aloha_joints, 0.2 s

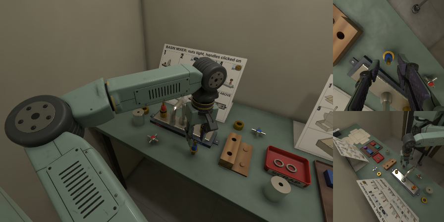R joints -84 107 77 120 69 93 97, 597 144 96, 0 0 -100, -71 71 0, 37. Torso joints 583. Base. Head 31 40. Camera 229 44 523, 66 40 -64, 52 -86 0
[-1.473, 1.861, 1.340, 2.089, 1.206, 1.622, 1.699, 0.31, 0.583, 0.000, 0.000, 0.000, 0.544, 0.691]

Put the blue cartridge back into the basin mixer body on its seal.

[-1.473, 1.846, 1.384, 2.111, 1.241, 1.587, 1.693, 0.31, 0.584, 0.000, 0.000, 0.000, 0.543, 0.691]
